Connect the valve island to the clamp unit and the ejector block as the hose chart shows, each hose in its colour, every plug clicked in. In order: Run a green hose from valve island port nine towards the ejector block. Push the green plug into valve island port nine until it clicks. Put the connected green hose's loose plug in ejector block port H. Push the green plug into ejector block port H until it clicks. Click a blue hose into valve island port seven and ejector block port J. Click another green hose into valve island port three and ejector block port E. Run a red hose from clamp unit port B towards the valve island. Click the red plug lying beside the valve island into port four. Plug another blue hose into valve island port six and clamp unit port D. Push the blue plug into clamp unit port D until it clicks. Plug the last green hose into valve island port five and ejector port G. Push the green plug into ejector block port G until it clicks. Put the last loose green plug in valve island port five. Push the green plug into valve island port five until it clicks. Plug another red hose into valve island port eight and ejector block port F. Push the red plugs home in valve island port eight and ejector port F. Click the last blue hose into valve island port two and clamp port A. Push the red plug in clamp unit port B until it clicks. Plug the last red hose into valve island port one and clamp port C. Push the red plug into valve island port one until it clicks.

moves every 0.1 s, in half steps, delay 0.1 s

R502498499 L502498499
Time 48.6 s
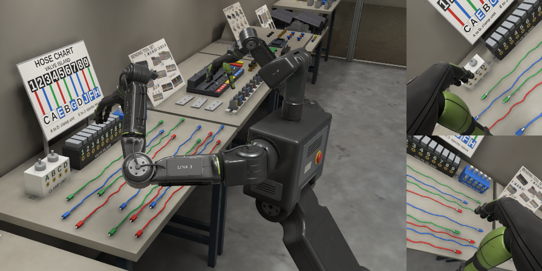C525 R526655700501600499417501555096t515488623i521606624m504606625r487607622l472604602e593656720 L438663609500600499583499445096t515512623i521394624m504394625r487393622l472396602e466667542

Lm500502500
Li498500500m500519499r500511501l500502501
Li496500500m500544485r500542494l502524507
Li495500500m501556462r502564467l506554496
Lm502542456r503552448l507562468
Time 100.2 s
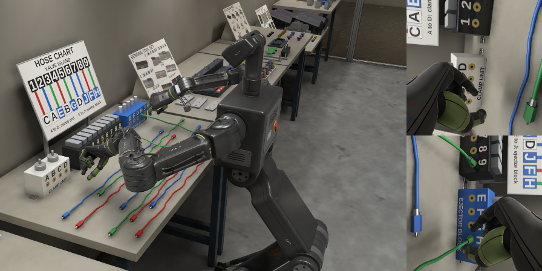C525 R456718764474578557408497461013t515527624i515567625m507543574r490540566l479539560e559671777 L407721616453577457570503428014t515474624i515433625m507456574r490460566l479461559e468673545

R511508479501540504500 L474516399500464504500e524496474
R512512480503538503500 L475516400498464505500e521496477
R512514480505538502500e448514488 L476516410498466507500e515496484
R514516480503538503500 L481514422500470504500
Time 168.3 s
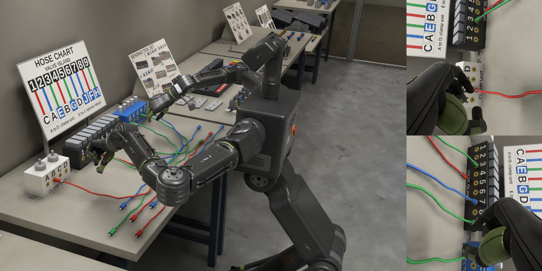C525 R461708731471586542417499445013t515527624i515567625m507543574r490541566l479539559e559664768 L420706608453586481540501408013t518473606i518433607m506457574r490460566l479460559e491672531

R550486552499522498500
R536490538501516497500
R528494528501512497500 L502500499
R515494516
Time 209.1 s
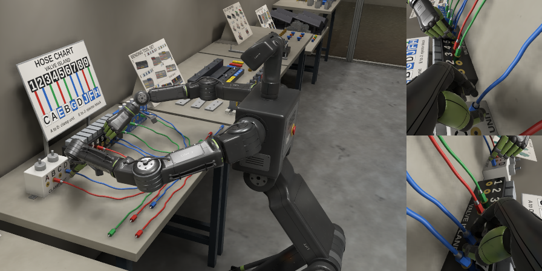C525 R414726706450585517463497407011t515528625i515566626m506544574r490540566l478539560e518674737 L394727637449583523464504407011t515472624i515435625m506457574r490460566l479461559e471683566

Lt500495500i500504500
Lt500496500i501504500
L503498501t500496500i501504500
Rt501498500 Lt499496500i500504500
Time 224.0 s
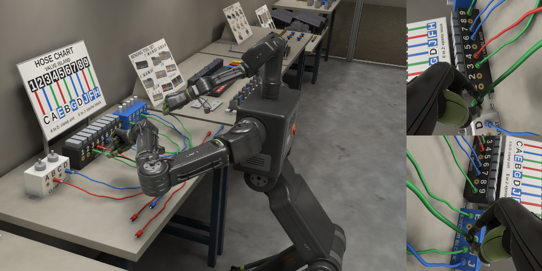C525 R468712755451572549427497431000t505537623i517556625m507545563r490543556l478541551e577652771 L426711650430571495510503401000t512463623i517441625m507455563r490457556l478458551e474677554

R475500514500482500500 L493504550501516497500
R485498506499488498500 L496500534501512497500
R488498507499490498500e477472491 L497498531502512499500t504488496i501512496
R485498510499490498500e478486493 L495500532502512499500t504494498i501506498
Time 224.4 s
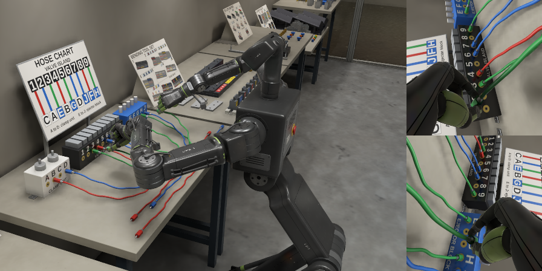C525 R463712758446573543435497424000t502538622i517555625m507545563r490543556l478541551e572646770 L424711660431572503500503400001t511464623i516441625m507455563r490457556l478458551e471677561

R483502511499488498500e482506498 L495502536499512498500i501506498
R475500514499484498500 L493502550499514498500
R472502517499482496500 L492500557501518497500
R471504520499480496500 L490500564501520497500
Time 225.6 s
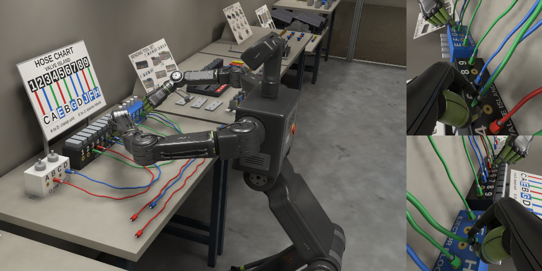C525 R444720768439576520464496407000t501538622i517554625m507545563r490543556l478541551e552668766 L416720696441577525465504407001t513464623i516441625m507455563r490457556l478458551e465677594

hold
Li500507498
hold
hold
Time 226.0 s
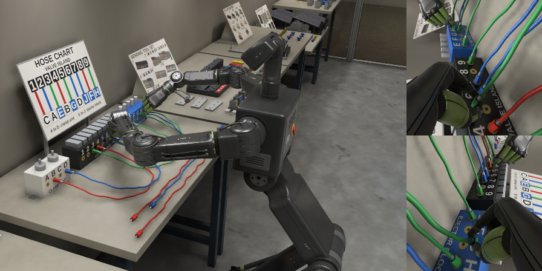C525 R444720768439576520464496407000t501538622i517554625m507545563r490543556l478541551e551668766 L416720696441577525465504407002t513465623i516440625m507455563r490457556l478458551e465677594

R500496496
R500494494 L502498495
hold
R502496495
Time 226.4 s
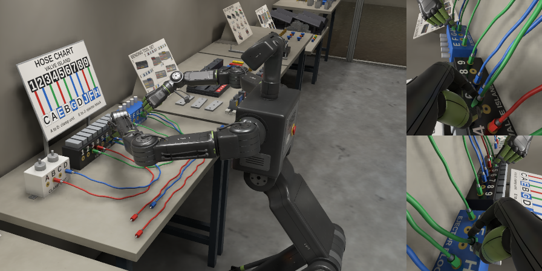C525 R444720768439576520464496407000t501538622i517554624m507545563r490543556l478541551e551668765 L416720696441577525465504407002t513465623i516440625m507455563r490457556l478458551e465677594

hold
hold
hold
R501496497
hold
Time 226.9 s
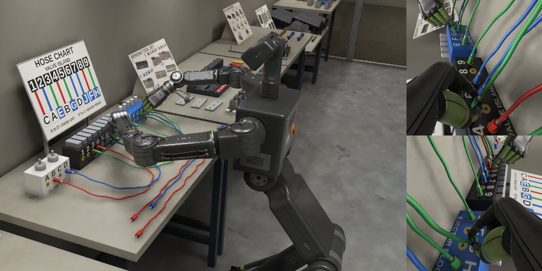C525 R444720768439576520464496407000t501538622i517554624m507545563r490543556l478541551e552668766 L416720696441577525465504406002t513465623i516440625m507455563r490457556l478458551e465677594

hold
hold
hold
hold
hold
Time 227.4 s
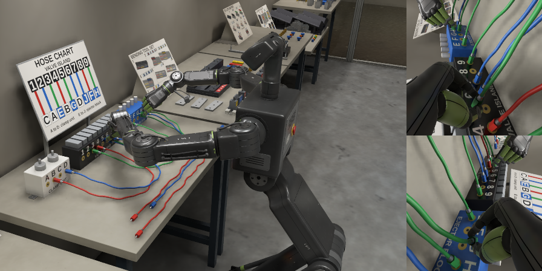C525 R444720768439576520464496407000t501538622i517554624m507545563r490543556l478541551e551668766 L416720696441577525465504406002t513465623i516440625m507455563r490457556l478458551e465677594

hold
Lt500492498i501508497
hold
hold
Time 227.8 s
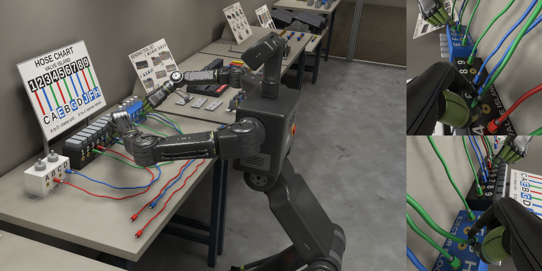C525 R444720768439576520464496407000t501538622i517554624m507545563r490543556l478541551e551668766 L416720696441577525465504407002t512465623i516440625m507455563r490457556l478458551e465677594

hold
hold
R509498495
R518496491
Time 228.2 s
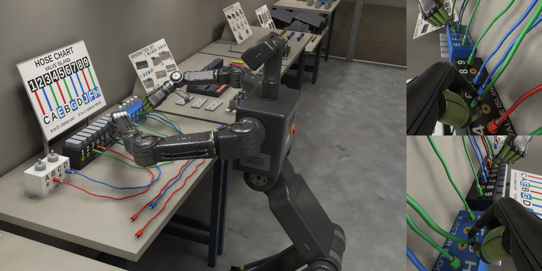C525 R444720768439576520464496407000t501538622i517554624m507545563r490543556l478541551e552668766 L416720696441577525465504406001t512464623i516440625m507455563r490457556l478458551e465677594

R522494490
R522486490
R518466491499500498500
R517448494499502498500 L500498496
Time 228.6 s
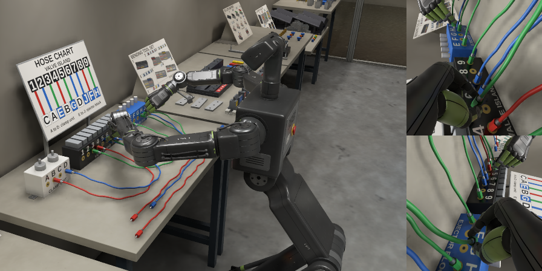C525 R448718766439576520464496407000t501538622i517554624m507545563r490543556l478541551e557666768 L416720696441577525465504407001t512464623i516440625m507455563r490457556l478458551e465677594

R527452498502514499500
R539470502502526499500e550464513
R546488504501534502500
R549500505501536502500t513518495
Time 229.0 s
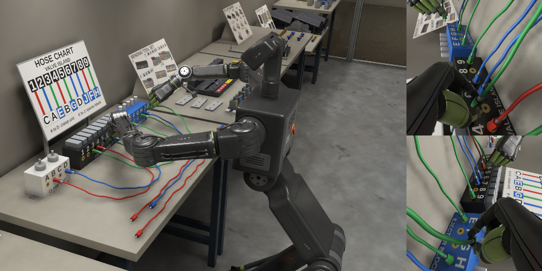C525 R454710767442576529452497412000t501538622i517553624m507545563r490543556l478541551e567659771 L416720696441577525465504406001t512464623i516440625m507455563r490457556l478458551e465677594

R546504504501536502500
R542502503501534502500
R539504502498532501500
R537504503498530501500
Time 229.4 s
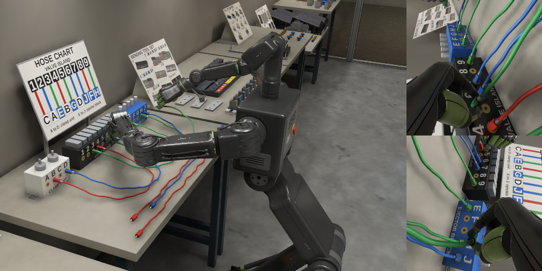C525 R464711769450575543432496427000t501538622i517553624m507545563r490543556l478541551e577652771 L416720696441577525465504406001t512464623i516440624m507455563r490457556l478458551e465677594

R536504504500530500500e529516504
R541506506500532500500e536534505
R546508508501538502500
R549506509503540501500
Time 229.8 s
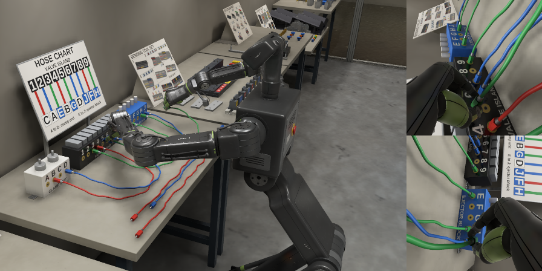C525 R473713771461576553417496445000t501537622i517553624m507545563r490543556l478541551e584657772 L416720696441577525465504406001t512464623i516440624m507455563r490457556l478458551e465677594

R548508507503540501500
R550510507501538502500
R552512508501538504500
R553516510501538502500
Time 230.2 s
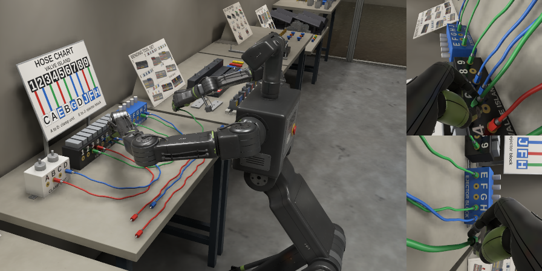C525 R484716773477575562405495470000t501537622i517553624m507545563r490543556l478541551e590661772 L416720696441577525465504407001t512465623i516440624m507455563r490457556l478458551e465677594

R553518510501538502500
R555522509501538502500
R557526508500538500500
R557528510500538500500
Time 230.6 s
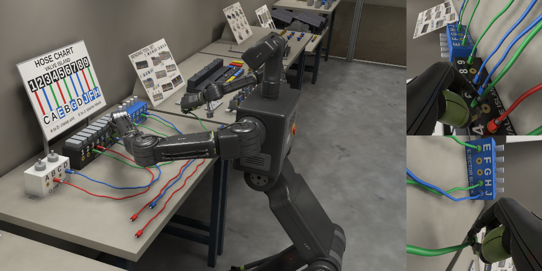C525 R497721776494574567400493498000t501537622i517553624m507545563r490543556l478541551e592663772 L416720696441577525465504406001t512465623i516440624m507455563r490457556l478458551e465677594

R557528510503538501500
R557528510503536501500
R552528508500532500500
R539532507500526500500
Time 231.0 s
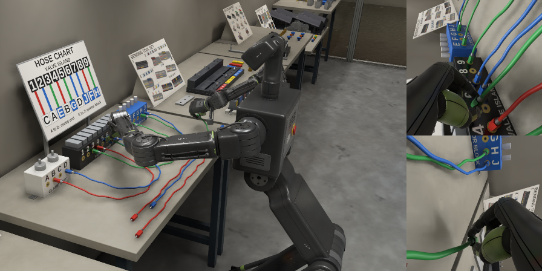C525 R509727779511574566403493525000t501537622i517553624m507545563r490543556l478541551e593665772 L416720696441577525465504406001t512465623i516440624m507455563r490457556l478458551e465677594

R525536503500518500500
R513532499
R506524498t510514496i502487494
R501512497t504505499i501495498
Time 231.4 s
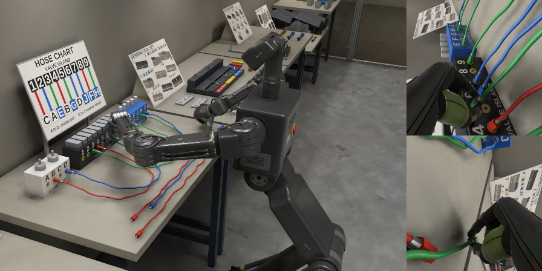C525 R514735780519574564407493535000t501537622i517553624m507545563r490543556l478541551e590667772 L416720696441577525465504406001t511465623i516440624m507455563r490457556l478458551e465677594

Rt500499500i500501500
Rt500497500i499504500 Lt502492497i501507498
Rt501496500i499506500
Rt508490501i498512500m500501503r500498504l500500503
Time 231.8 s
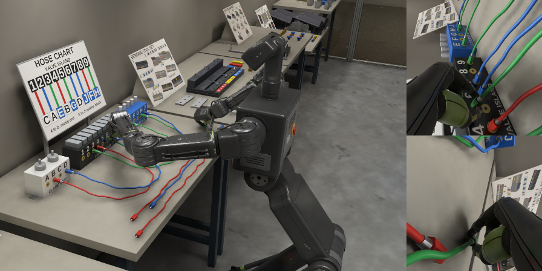C525 R514736780519574565407493535001t500534622i517556624m507545563r490543556l478541551e590667772 L416720696441577525465504407001t512464623i516440625m507455563r490457556l478458551e465677594

Rt513491502i498512501m500499504r500499504l500499503
Rt511494502i498508501m499499508r500498507l501498506
Rt507499501i499502501m499500505
Rm500501504r500500504l500500503
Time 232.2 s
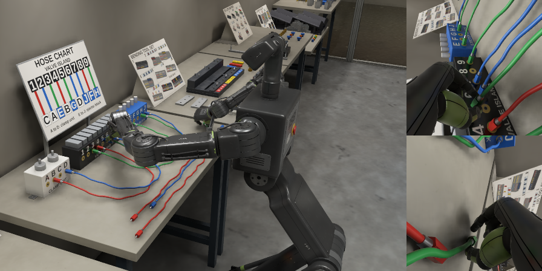C525 R514736780519574565407493535015t512525624i515568625m506543569r490541561l479540556e590667772 L416720696441577525465504407001t512464623i516440625m507455563r490457556l478458551e465677594

R501496497t503501500i500499500m500500502r500500502l500500502
R501488497m500500502r500500502l500500502
R501476497t503501501m500500502e500490500
R501466497m500500502r500500502
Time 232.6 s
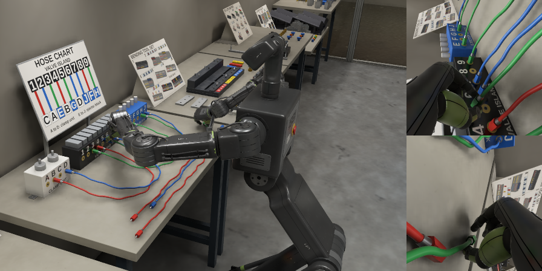C525 R514734780519574564407493535014t515526624i515567625m506544572r490541565l479539559e590666772 L416720696441577525465504407001t512464623i516440625m507455563r490457556l478458551e465677594

R501460497t500500501m500500502
R501464497t499500500
R501472497
hold
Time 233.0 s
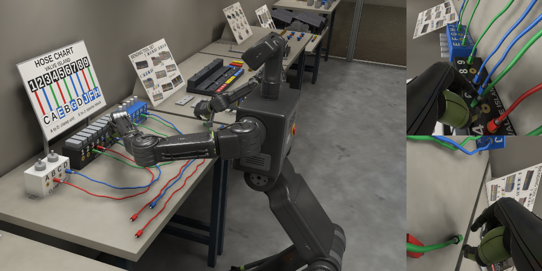C525 R514727780518574565407493535014t515526625i515567625m506544574r490541566l479539559e593664771 L416720696441577525465504407001t512464623i516440625m507455563r490457556l478458551e465677594

R501494497
hold
hold
hold
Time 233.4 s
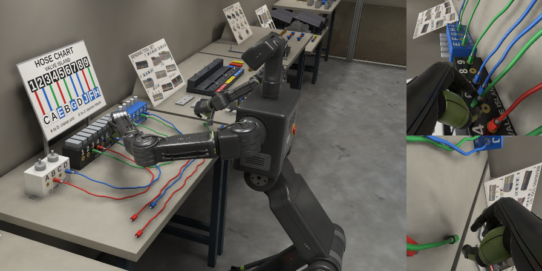C525 R514726780519574565407493535014t515526625i515567625m506544574r490541566l479539559e593664771 L416720696441577525465504406001t512464623i516440625m507455563r490457556l478458551e465677594

hold
hold
hold
R501500497501502502500
hold
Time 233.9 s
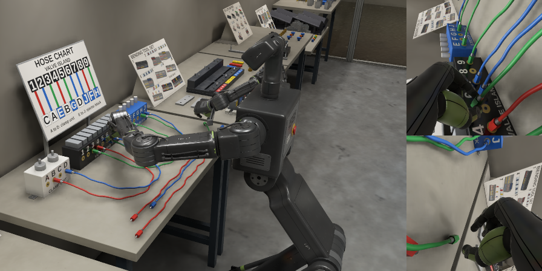C525 R514727780518574565407492536014t515526625i515567625m506544574r490541566l479539559e593664771 L416720696441577525465504407001t512464623i516440625m507455563r490457556l478458551e465677594

hold
hold
R501492497502494499500
R503488497502488499500
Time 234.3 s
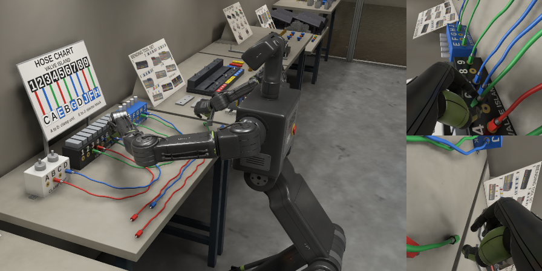C525 R514727779518574565406492534014t515526625i515567625m506544574r490541566l479539559e593664771 L416720696441577525465504407001t512464623i516440625m507455563r490457556l478458551e465677594

R506482498500480500500
R508480499500472500500
R510476498500468500500
R510476498500464500500
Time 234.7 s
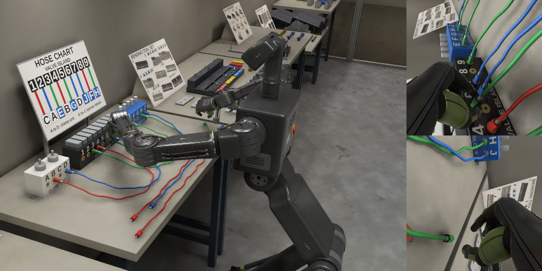C525 R515723780506574567402492516014t515526625i515567625m506544574r490541566l479539559e605665769 L416720696441577525465504407001t512464623i516440625m507455563r490457556l478458551e465677594

R510474498500462500500
R509472501500464500500
R509476501500468500500
R506478500500472500500
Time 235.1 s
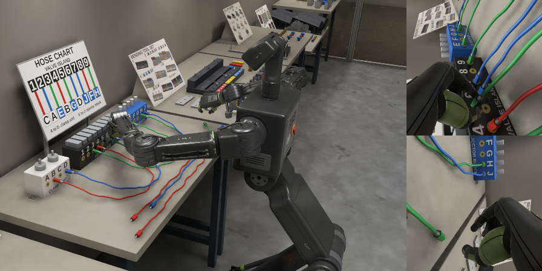C525 R516718780488574566401492490014t515526625i515567625m506544574r490541566l479539559e619666763 L416720696441576525465504407001t512464623i516440625m507455563r490457556l478458551e465677594

R506484498500478500500
R504488499500484500500
hold
R502496499
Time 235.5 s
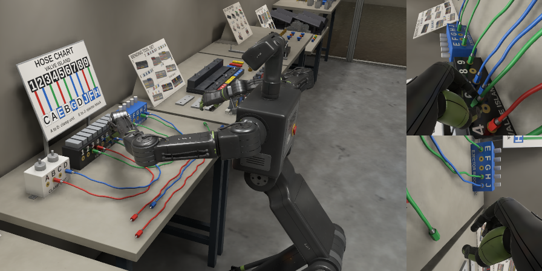C525 R516715780480574564403492478014t515526625i515567625m506544574r490541566l479539559e623665761 L416720696441577525465504407001t512464623i516440625m507455563r490457556l478458551e465678594

hold
hold
hold
hold
hold
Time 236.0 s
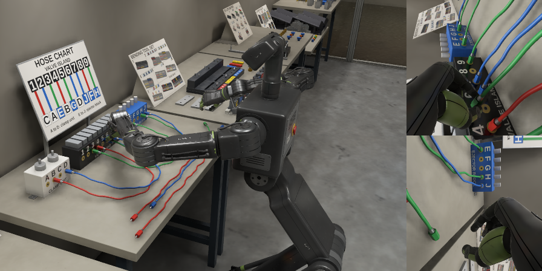C525 R516716780480574564403492478014t515526625i515567625m506544574r490541566l479539559e623665761 L416720696441577525465504407001t512464623i516440625m507455563r490457556l478458551e465678594

R501512497496500500500
R502530499491500499500t500501500i500499500
R501546502486498497500e489506504
R499556503483498496500t500502500
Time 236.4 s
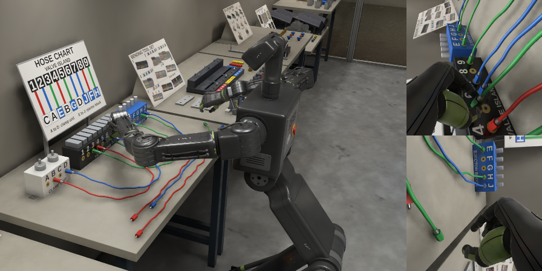C525 R516720780480577561403492479014t515527625i515567625m506544574r490541566l479539559e622666762 L416720696441577525465504407001t512464623i516440625m507455563r490457556l478458551e465678594

R498558501484500498500t500501500i500499500
R502554499487500499500
R501542497491500499500
R501526497
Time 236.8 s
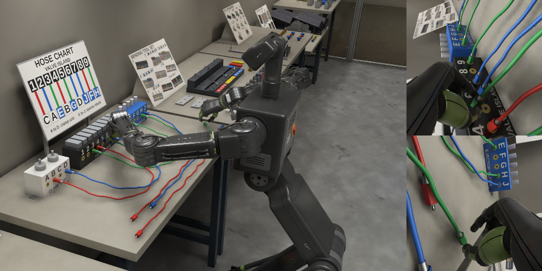C525 R516733781482584552403492479012t515528625i515566625m506544574r490541566l479539559e619666764 L416720696441577525465504406001t512464623i516440625m507455563r490457556l478458551e465678594

R501510497
hold
Rt502499500
Rt502505500i500495500
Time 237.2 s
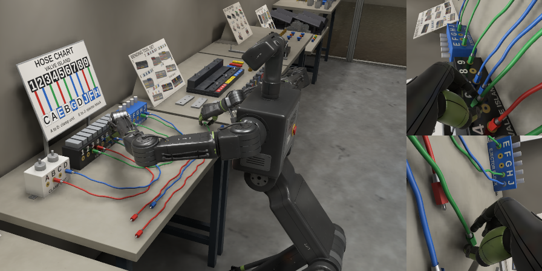C525 R516735780482584551403492479011t513529624i515566625m506544574r490541566l479539559e618666764 L416720695441576525465504406001t512464623i516440625m507455563r490457556l478458551e465678594

hold
Rt502505500i500495500
Rt502506500i500495500
R501500497t502506500i500495500
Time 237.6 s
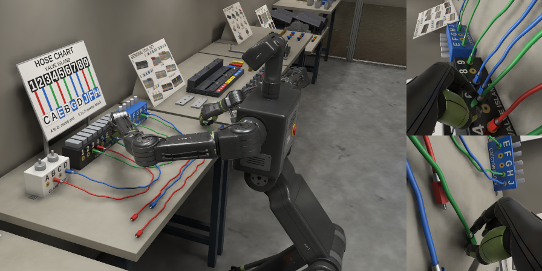C525 R516735781482584551402492479005t513532625i515561626m506544574r490541566l479539559e618666764 L416720696441577525465504407001t512464623i516440625m507455563r490457556l478458551e465678594

Ri501494500
Rt503505498i501495498
Rt504511496i502489496m500500498r500500498l500500498
Rt505518493i503484493m500500497r500500497
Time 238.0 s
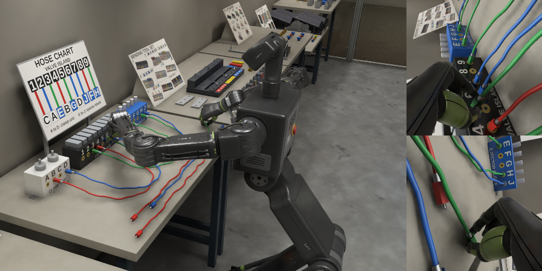C525 R516735781482584552402492479003t512534625i516559626m506544574r490541566l479539559e618666764 L416720696441577525465504407001t512464623i516440625m507455563r490457556l478458551e465678594

Rt505519494i503484494l501500497
Ri503484494m500500497r500500497
Rm500500497r500500497l501501498
Rm500500497l500500498
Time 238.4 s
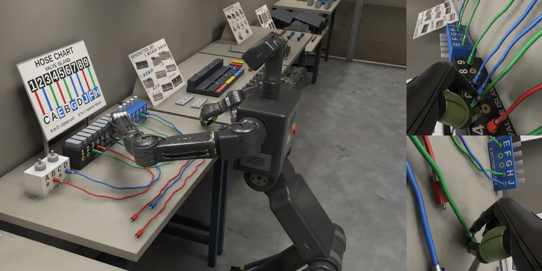C525 R516735781482584552402492479001t513535624i517558625m506544570r490541562l479539556e618666764 L416720696441577525465504406001t512464623i516440625m507455563r490457556l478458551e465678594

Rt504517494i501483493m500500497r500500497l500500498
hold
Rm500500497r500500497l500501498 Lt502492498
Rt505515495i503485495m500500497l500501498
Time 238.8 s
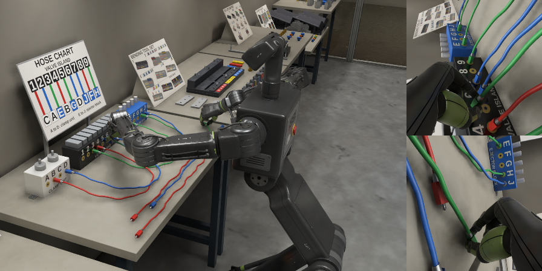C525 R516735780482584551402492479001t513535624i516558625m507544567r490540559l479540554e618666764 L416720696441577525465504406001t512464623i516440625m507455563r490457556l478458551e465678594

Rt505517494i503483494r500501498l500501498
Rm500501497l500501498
Rr499501499
Rr499501499l500501499
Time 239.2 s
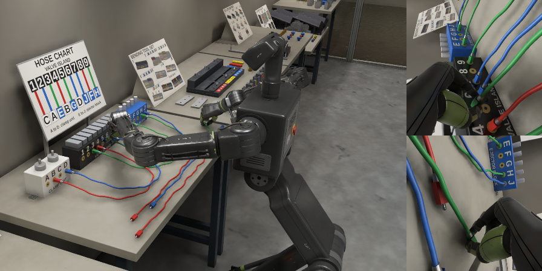C525 R516735780482584551402492479001t513535624i516558626m507545563r490541557l478541551e618666764 L416720696441577525465504406001t512464623i516440625m507455563r490457556l478458551e465678594

hold
Rt505518494i503482493r500501499
R501488497t506521492i504479491r500501499
R501470497
R500446496500498500500t504517494i500483492
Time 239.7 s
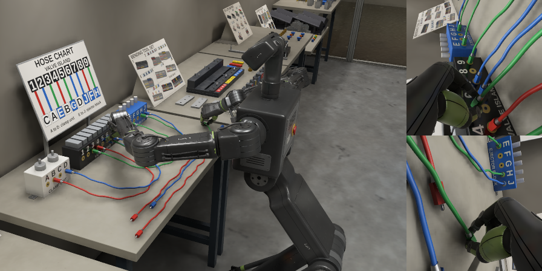C525 R516733780482584551402492479000t513537624i526556626m507545562r490543556l478542551e619666763 L416720696441577525465504407001t512464623i516440625m507455563r490457556l478458551e465678594

R498426494503494501500t505509497i492489495
R493412488508488503500t508506499i492490496 L503496497
R486404480511480506500t509508498i499489496e515502490
R481398473515474507500i501491497
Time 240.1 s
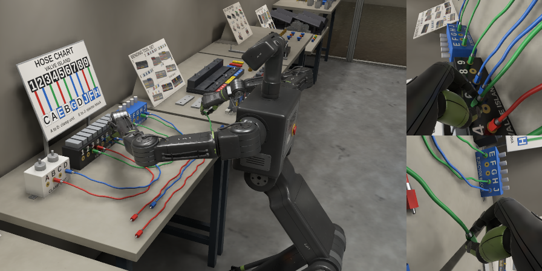C525 R514716778476581553405491470003t516534625i516558625m507545562r490543556l478542551e623665761 L416720696441577525465504406001t512464623i516440625m507455563r490457556l478458551e465677594

R478396470518470508500t502512496
R478396470518470508500
R478396470516468509500t500514496i502489496
R469402469515466507500t500515495i502485495
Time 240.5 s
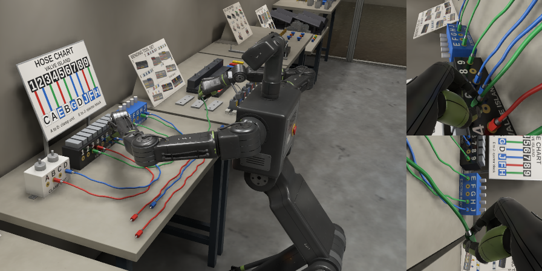C525 R509693773459572556415490449002t517535624i516559625m507545562r490543556l478542551e623664761 L416720696441577525465504406001t512464623i516440625m507455563r490457556l478458551e465677594

R457416471515466507500t501517494i503483494
R438450477512466504500t501519493i503481492
R419484484508466499500i504480492 L501498497
R408518490503468497500t500513496i502487495
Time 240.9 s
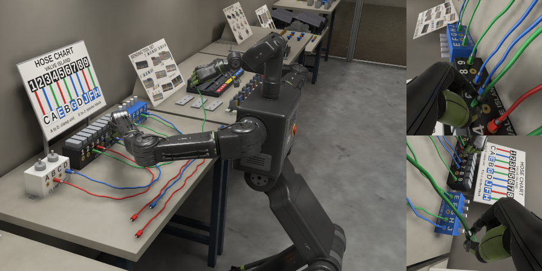C525 R495682768443566549431494428001t516535624i516558625m507545562r490543556l478542551e611662767 L416720696441577525465504406001t512464623i516440625m507455563r490457556l478458551e465677594

R408544495498474494500t500511497i502489496
R411556498497478493500 L503496497
R411560498497478493500t502513496i502486495e401498516 Le500498500
R411560498498478494500t503516494i503484494e400500508
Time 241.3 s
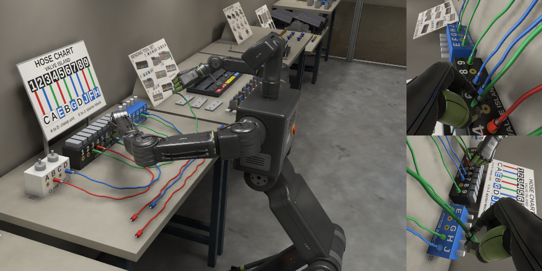C525 R475694767439571537444495417002t514535624i516558625m507545562r490543556l478542551e591662772 L416720696441577525465504407001t512464623i516440625m507455563r490457556l478458551e465677593

R412558499498480494500t503518493i503482493
R412562499497480493500t503520493i503480492
R412560499497480493500t503521492i502479491
R420558498498482494500
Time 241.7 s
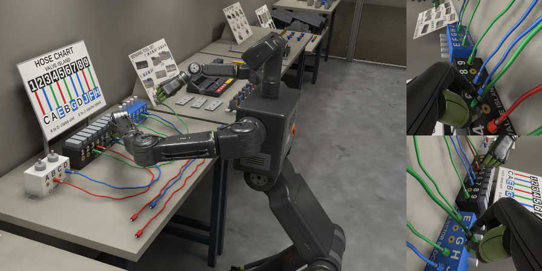C525 R455708767439575525458496410001t514535624i516558625m507545562r490543556l478542551e567666771 L416720696441577525465504406001t512464623i516440625m507455563r490457556l478458551e465677593

R434554500500486496500t503518493i503481492
R454546503501490497500t504519493i504481492
R474534504t503514496i503485495
R490520502500500500500t502510497i502489496
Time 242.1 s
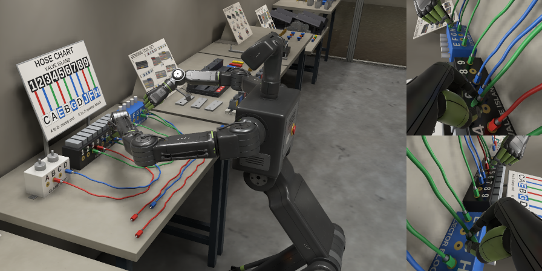C525 R444719768439576520465496406001t514535624i518558625m507545562r490543556l478542551e553673765 L416720696441577525465504407001t512464623i516440625m507455563r490457556l478458551e465677593

Rt502509498i500490497
hold
Rt502510497 L503498497
hold
